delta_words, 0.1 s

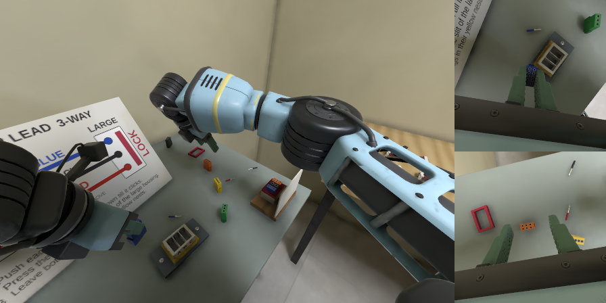R -63 299 453, 31 88 35, 76 -1 -65, 54. L -177 290 166, 13 91 40, 95 0 -31, 14. Base. Camera 419, 0 59 81, 100 0 0

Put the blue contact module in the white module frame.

R left 10 down 23 away 7 cw 2 tipleft 1 L right 0 tipaway 0 close 4 B500500500
